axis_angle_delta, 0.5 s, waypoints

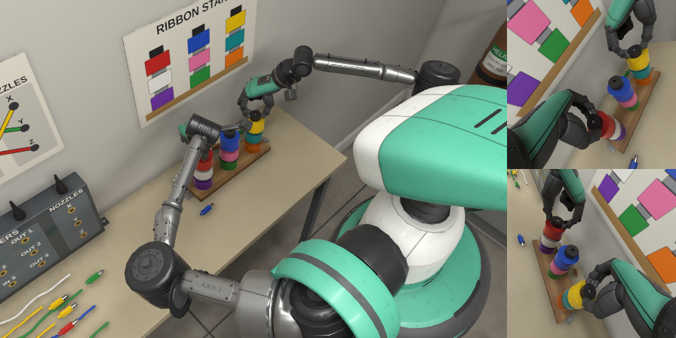R 541 -195 164, 0 0 -100, 80 60 0, 25, tips 14 26 124, 23 66 125, 6 67 125, -10 42 57, -22 42 51. L 541 5 163, -1 1 -100, -87 50 1, 26, tips 14 -27 124, 23 -68 125, 6 -67 126, -10 -42 57, -22 -42 51. Base. Camera -38 484 1081, 39 -46 -80, -71 -70 7

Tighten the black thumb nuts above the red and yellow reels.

right position: 0.1 0.1 0.0; rotation: 0.00 -0.01 -1.00 55.7; gripper: 1.1; thumb: 0.4 0.9 -0.1; index: 0.0 -0.5 0.0; middle: 0.0 -0.3 -0.1; ring: 0.0 0.1 -0.1; little: 0.1 -0.1 0.0
left position: 0.1 0.0 0.1; rotation: -0.01 0.01 -1.00 55.2; gripper: 1.1; thumb: 0.0 -0.9 -0.2; index: 0.0 0.3 -0.1; middle: 0.0 0.5 -0.2; ring: -0.1 0.0 0.1; little: 0.0 0.0 0.0
base: 0.0 0.0 0.0
